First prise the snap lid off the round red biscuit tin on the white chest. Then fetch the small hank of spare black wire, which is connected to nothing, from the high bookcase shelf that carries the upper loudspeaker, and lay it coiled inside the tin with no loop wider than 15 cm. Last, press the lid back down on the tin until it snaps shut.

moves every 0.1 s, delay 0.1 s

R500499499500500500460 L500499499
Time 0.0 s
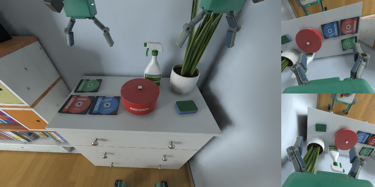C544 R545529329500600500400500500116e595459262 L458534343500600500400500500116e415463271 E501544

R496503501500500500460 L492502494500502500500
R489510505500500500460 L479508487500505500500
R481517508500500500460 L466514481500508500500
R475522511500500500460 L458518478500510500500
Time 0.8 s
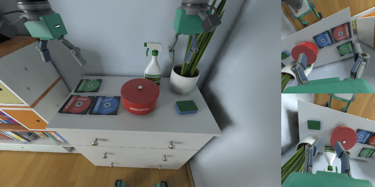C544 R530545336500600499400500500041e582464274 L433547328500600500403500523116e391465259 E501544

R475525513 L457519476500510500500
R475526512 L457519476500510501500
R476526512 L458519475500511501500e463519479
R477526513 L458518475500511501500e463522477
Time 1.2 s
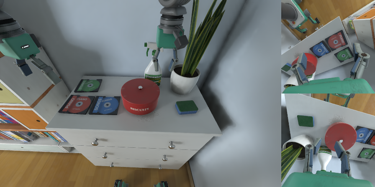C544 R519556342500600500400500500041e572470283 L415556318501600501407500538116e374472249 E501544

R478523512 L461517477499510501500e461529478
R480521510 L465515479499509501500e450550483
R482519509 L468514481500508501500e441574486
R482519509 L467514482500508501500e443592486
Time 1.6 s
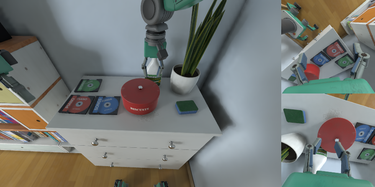C544 R510566347500600500400500500041e563477289 L400563309501600500414500550116e354492239 E501544

R482519509 L465515481500508501500e455601485
R483518509 L464515480499508501500e470599485
R485516508 L466514480499508501500
R488513506 L471512482499507501500
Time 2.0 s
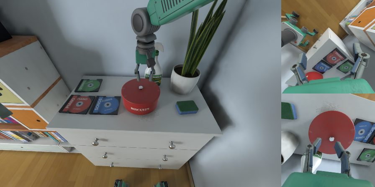C544 R503574351500600500400500500041e557485294 L386570301501600500421501561116e341534232 E501544

R492509504 L479508486500505501500e499545487
R497505502 L487504491e501520492
R500501500 L495500495499501502500e500506497
R501499499500501500500 Le500500501
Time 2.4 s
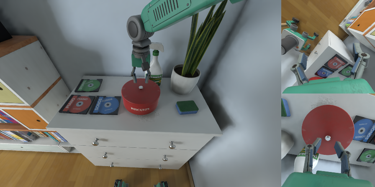C544 R500577352500600500400500500041e555488296 L379573298501600500424500565116e341547228 E501544

R501498499
hold
R501505499
R501515500
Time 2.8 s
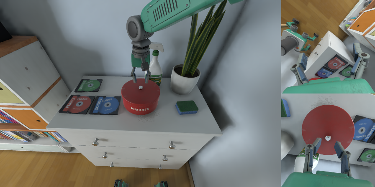C544 R500578352500600500400500501040e554488296 L379573298500600500424500565116e340547228 E501544

R501521500e497515509
R501518499
R502513499
R502511499
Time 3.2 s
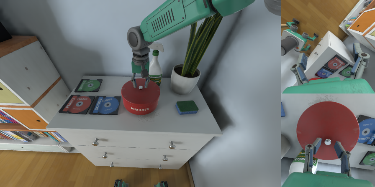C544 R500586353500600500400500501041e553492298 L379573298500600500424500565116e340547228 E501544

R501508499
hold
hold
R501498498501500500460
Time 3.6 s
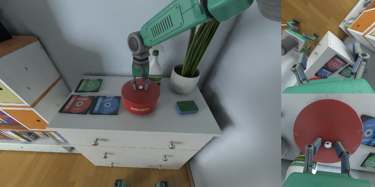C544 R500588353500600500400500501041e553493299 L379573298500600500424500565116e340547228 E501544

hold
hold
hold
hold
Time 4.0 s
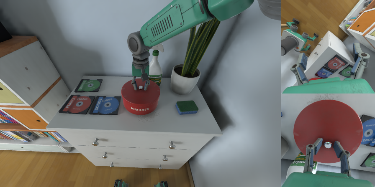C544 R500588352500600500400500501019e553493299 L379573298500600500424500565116e340547228 E501544

hold
hold
hold
R501498499
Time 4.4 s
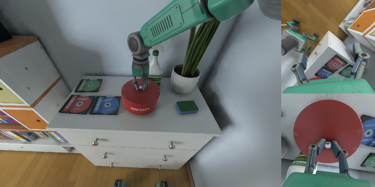C544 R500588352501600500400500501018e553493299 L379573298500600500424500565116e340547228 E501544

R501494499
R501490499
R501488499
R501487498
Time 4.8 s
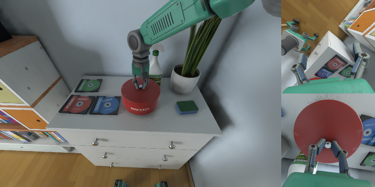C544 R500586353500600500400500501018e553492298 L379573298500600500424500565116e340547228 E501544

R502481496
R504476490
R508478478
R511485465
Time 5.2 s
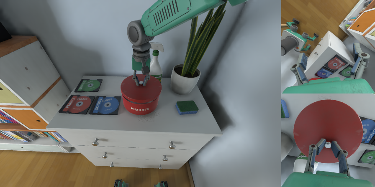C544 R501578348500600501400500501018e556485294 L379573298500600500424500565116e340547228 E501544

R513490460e513476483
R513492459499500500500
R513492459
R513492459
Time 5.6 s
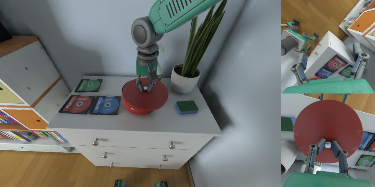C544 R507575332500600501400500501018e561474285 L379573298500600500424500565116e340547228 E501544

R512491460
R511492463
R509494471
R507496480
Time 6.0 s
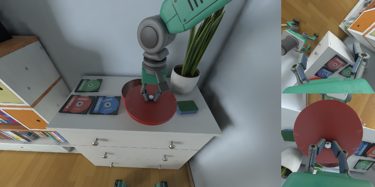C544 R511572317500600501400500501018e565466276 L379573298500600500424500565116e340547229 E501544

R504497490
hold
R501498499
hold
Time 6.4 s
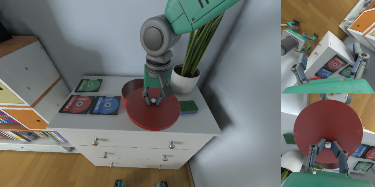C544 R512572315500600500400500501018e565465275 L379573298500600500424500565116e340547229 E501544

hold
hold
R501498498
R502497498
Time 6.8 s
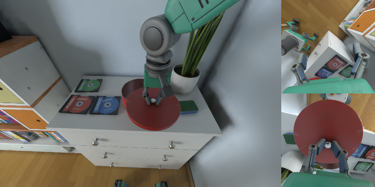C544 R512572315500600500400500501018e566465275 L379573298500600500424500565116e340547229 E501544

hold
hold
hold
hold
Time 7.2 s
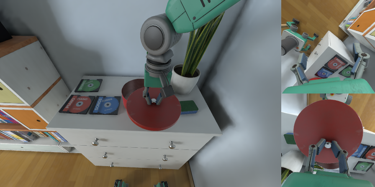C544 R512572315500600500400500501018e566464275 L379573298500600500424500565116e340547229 E501544

R501496499 L501495499
R501491499e500495503 L501491499e500494500
R501486499e500489504 L501486499e500488499
R501481499e498484503 L501481499e500483499
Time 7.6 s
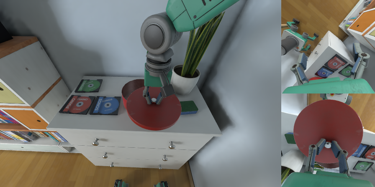C544 R512571315500600500400500501018e567464275 L379573298500600500424500565116e340547229 E501544

R501478498e498481501 L501477499e500480500
R501473499e499479500 L501473499e500477500
R501473499e499479500 L502473499e500477500
R501475499e498480501 L502475499e500478500
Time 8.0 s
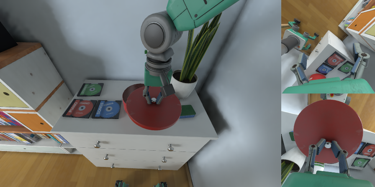C544 R512570315500600500400500501018e567464274 L379571298500600500424500565116e340546229 E501544

R501476499e498480501 L501476499e500479500
R501478499e498480502 L501477499e500480499
R501478499e497480502 L501477499e500480499
R501477498e497480502 L501477499e500479499
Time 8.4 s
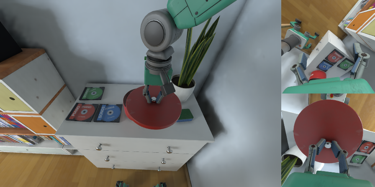C544 R512570315500600500400500501018e567464274 L379571298500600500424500565116e340546229 E501544

R501477499e498480502 L501477499e500480499
R501477499e498480502 L501477498e500479499
R501477499e498479501 L501476498e500479499
R501477498e498479501 L501477499e500479500
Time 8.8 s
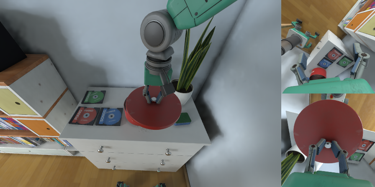C544 R512570315500600500400500501018e567464274 L379571298500600500424500565116e340546229 E501544

R502477498e498480501 L501477499e500479500
R501478499e498481502 L501478499e500480500
R501478499e498481502 L502477499e500480500
R501477499e497480502 L502477499e500479500
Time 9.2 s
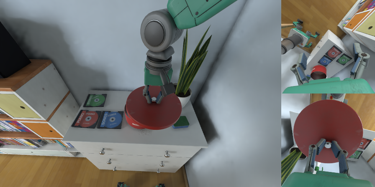C544 R512570315500600500400500501018e567464274 L379571298500600500424500565116e340546229 E501544

R501477499e497479502 L501477499e500479499
R501477499e497479502 L501477498e500479499
R501477498e497480502 L501477498e500479499
R502477498e498480501 L501476499e500479500
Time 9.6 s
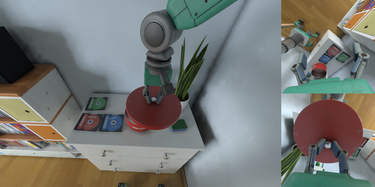C544 R512570315500600500400500501018e567464274 L379571298500600500424500565116e340546229 E501544

R502477499e498480502 L501477499e500480500
R501478499e497480502 L502478499e500479499
R501480499e496481503 L502480499e500481499
R501484499e496483504 L501483499e500484499
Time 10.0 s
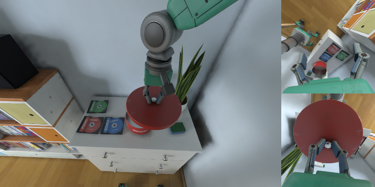C544 R512571315500600500400500501018e567464274 L379572298500600500424500565116e340546229 E501544

R501489499e496489504 L501489498e500490498
L501494498
hold
hold
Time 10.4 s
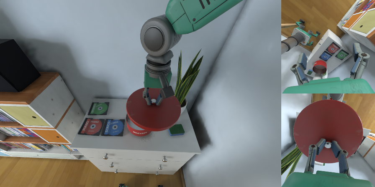C544 R512572315500600500400500501018e566465275 L379573298500600500424500565116e340547228 E501544

hold
hold
E501499
E515489
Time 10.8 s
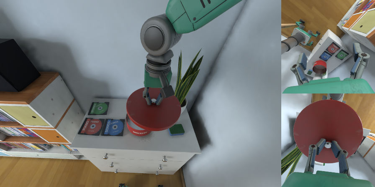C544 R512572315500600500400500501018e567465275 L379573298500600500424500565116e340547228 E501544

E542468
E577441
E608416
E630400
